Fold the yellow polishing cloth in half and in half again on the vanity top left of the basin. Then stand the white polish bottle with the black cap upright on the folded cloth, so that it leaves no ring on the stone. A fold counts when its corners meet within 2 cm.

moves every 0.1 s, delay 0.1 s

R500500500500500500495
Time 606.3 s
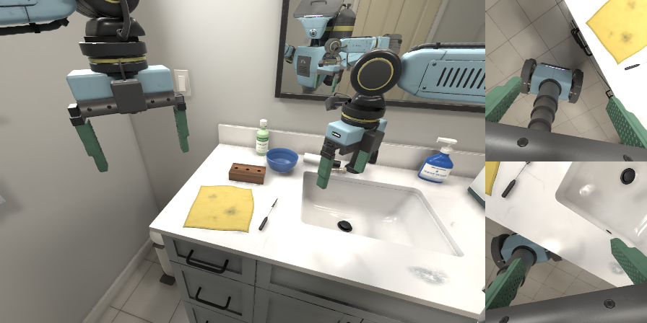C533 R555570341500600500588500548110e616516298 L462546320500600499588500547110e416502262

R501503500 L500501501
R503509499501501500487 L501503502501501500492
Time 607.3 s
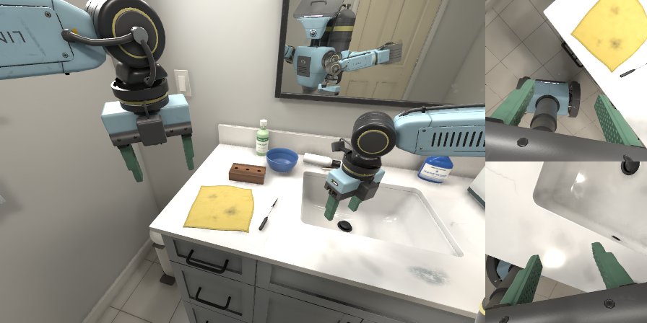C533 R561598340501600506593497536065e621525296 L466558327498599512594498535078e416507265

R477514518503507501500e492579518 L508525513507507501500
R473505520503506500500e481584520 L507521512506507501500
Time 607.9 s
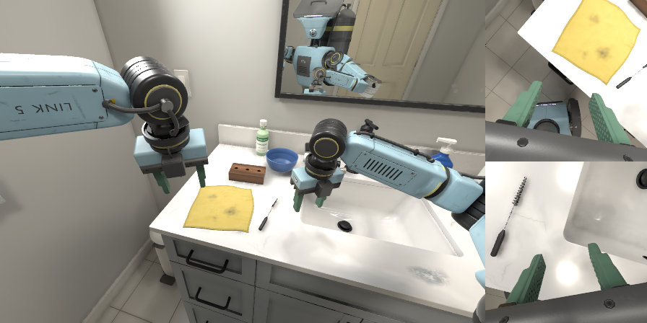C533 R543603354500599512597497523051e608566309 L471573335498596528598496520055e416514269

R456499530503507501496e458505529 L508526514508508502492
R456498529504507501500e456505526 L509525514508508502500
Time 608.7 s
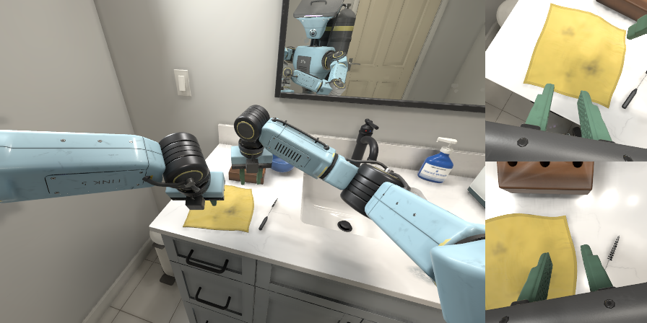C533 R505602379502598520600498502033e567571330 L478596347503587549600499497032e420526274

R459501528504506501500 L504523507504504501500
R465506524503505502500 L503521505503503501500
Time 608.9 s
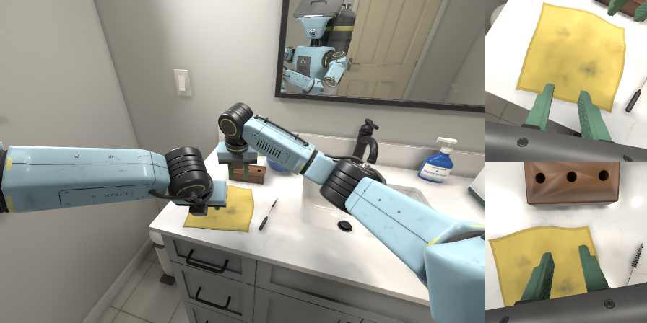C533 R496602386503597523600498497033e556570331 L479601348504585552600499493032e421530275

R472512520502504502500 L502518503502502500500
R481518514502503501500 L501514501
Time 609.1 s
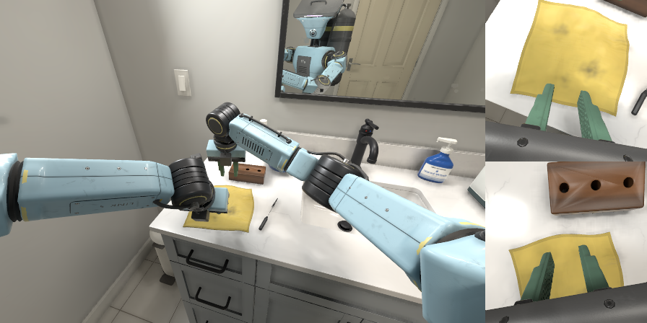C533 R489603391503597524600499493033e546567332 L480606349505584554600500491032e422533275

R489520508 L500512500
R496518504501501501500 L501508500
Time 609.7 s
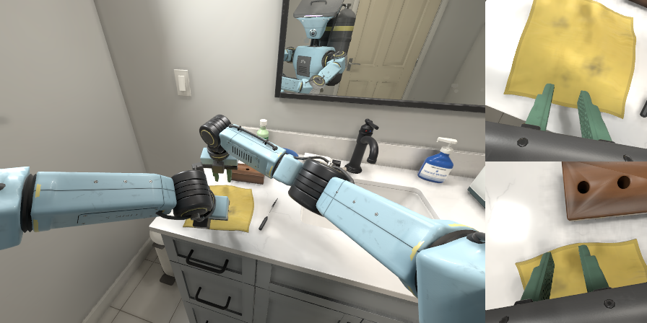C533 R484611394503596526600500491033e539569331 L480611350505584554600500491032e423536276

hold
hold
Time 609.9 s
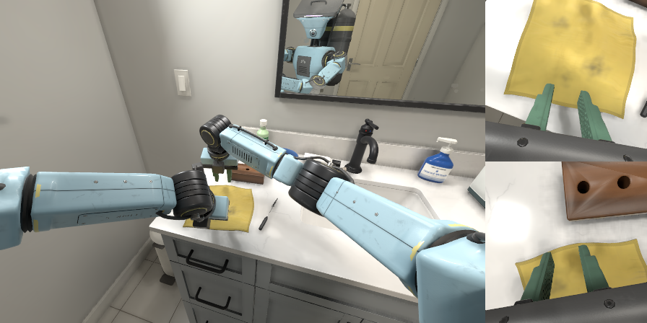C533 R484611394502596526600500491033e539569331 L480611350505584554600500491032e423536276

hold
R502505500 L501504500e503499501
R503512500 L502509499
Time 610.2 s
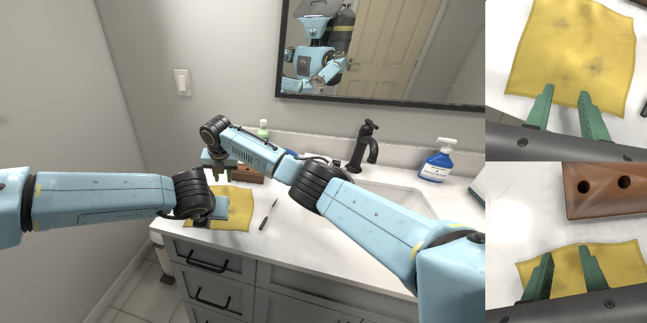C533 R484611394502596526600500491033e539569331 L480611349505584554600500491032e423536276

R503516500 L503514499
R502516499 L503516498
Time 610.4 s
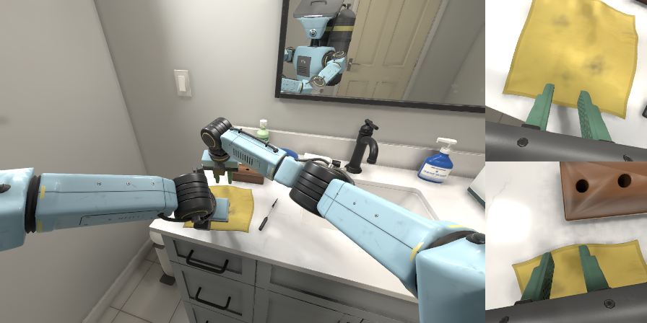C533 R485614394502596526600500491033e539570330 L480613349505584554600500491032e424537276

R501512499 L501514499
R501508500 L500511499
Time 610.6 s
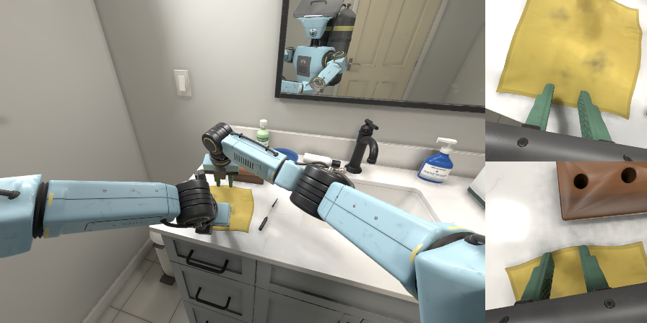C533 R485618394502597526600500491033e540572330 L481616349505584554600500491032e425539276

R500504500500500500497 L500507500
R500504500499500500490 L500505501500500500492
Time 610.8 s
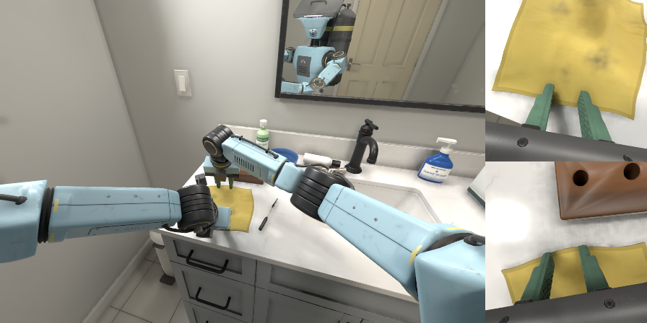C533 R485619394502596526600500491033e540572330 L481619349505584554600500491032e425541277

hold
R499504500500500500492 L499504500500500500491
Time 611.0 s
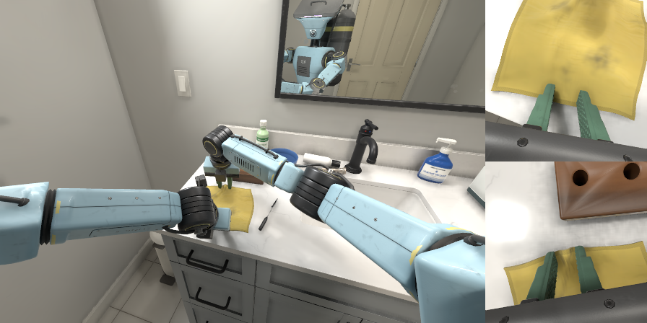C533 R485619394502597526600500491023e539572330 L481619349505584554600500491024e425541277

L498504500
R499504500500500500493 L498504500499500500494
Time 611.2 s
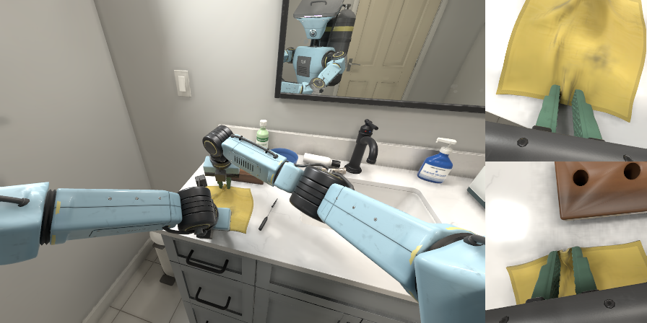C533 R485619394502596526600500491015e539572330 L481619349505584555600500491015e425541277

R498504501 L498504500
R498504501499500500495 L498504500499500500495
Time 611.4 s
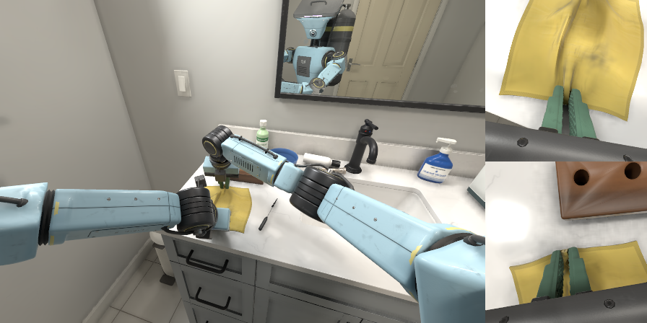C533 R485619394502596527600500491007e539572330 L481619349505584555600500491009e425541277

L497504500
R499504500
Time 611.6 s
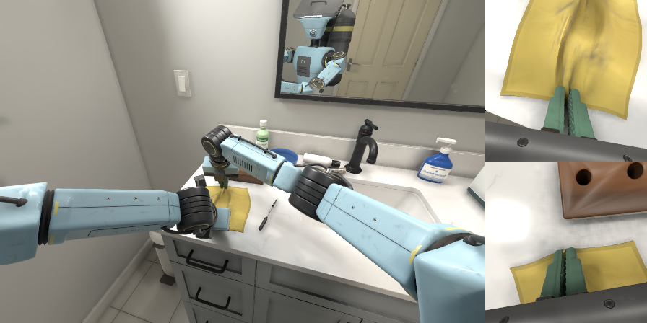C533 R485619394502596526600500491002e538572330 L480619349505584555600500491006e424541277

hold
hold
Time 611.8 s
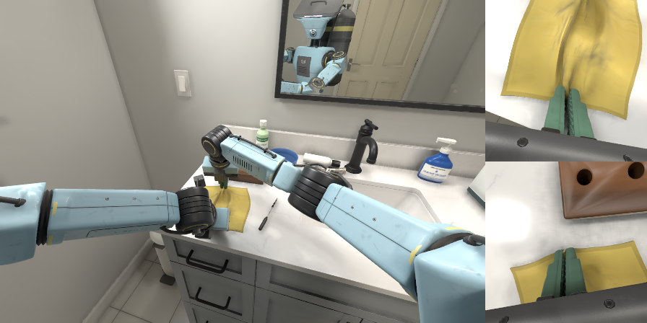C533 R484619394502597526600500491002e538572330 L480619349506584555600500490006e424541277

hold
R500500500 L498501500
R499496500 L497496500
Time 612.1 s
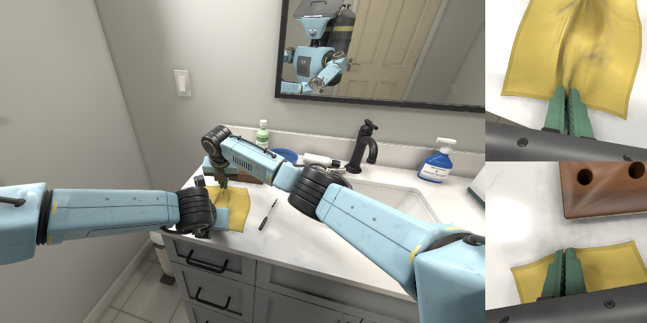C533 R484619394502597526600500491002e538572330 L480619349506584555600500490006e424541277

R496486501500500501500 L496486501500500502500
R493476500500500502500 L494476501501500503500
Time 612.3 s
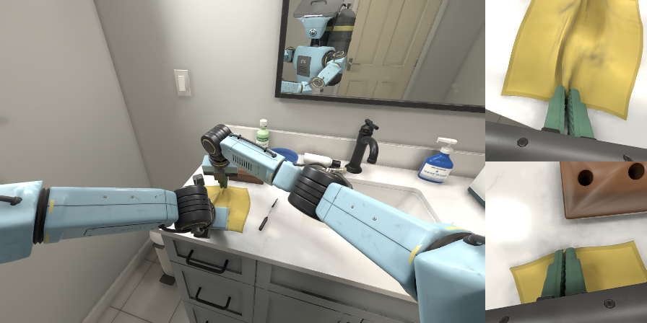C533 R484618394502597526600500491002e538572329 L479618349505584554600500491006e424540276

R487470501501500504500e496485505 L488471500500500504500
R481470502501500505500 L481470502500500505500
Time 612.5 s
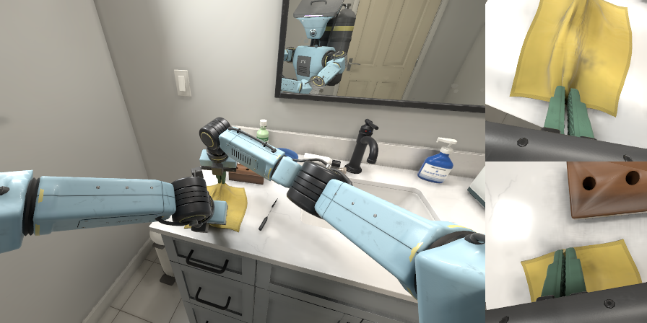C533 R482611394500597526600503491002e538570330 L478612349503584555599503490006e423537276

R474473502500500505500 L473473503500500505500
R468478502500500506500 L469477503500500505500
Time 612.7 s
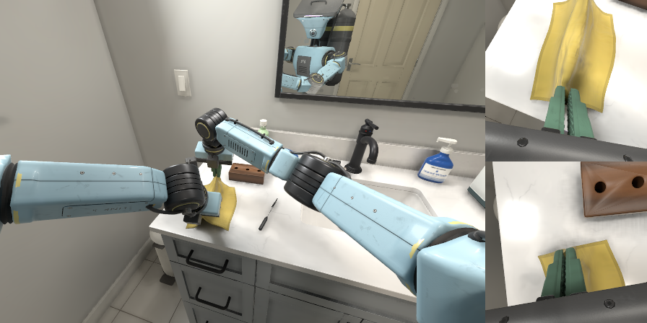C533 R478605394496596527599507491002e536566331 L473605350500584555599507490006e421532275

R466482502501500506500 L466482503501499505500
R469485502501500505500 L468486503501499505500
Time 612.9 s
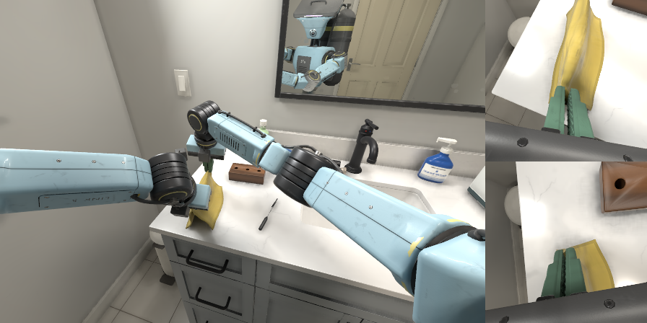C533 R470601395492596527599511491002e531562331 L466601351496583555599511491006e418528273

R477490502500500503500 L476490503500500504500
R485494502500500502500 L485493502500500503500
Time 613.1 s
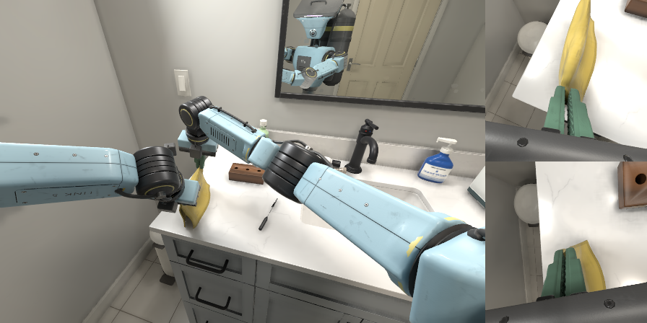C533 R464597395489596527599514491002e525559330 L459598351493583555599514491006e414526271

R493497501 L493497501
R498499500501500501500
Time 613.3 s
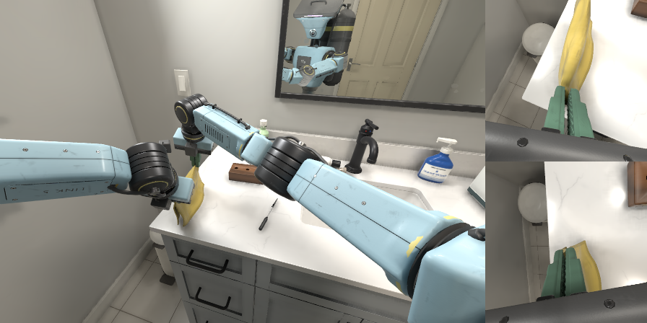C533 R461596396488596527598515491002e521556329 L457596352492583556598516491006e413524270

L500500500
L500500500
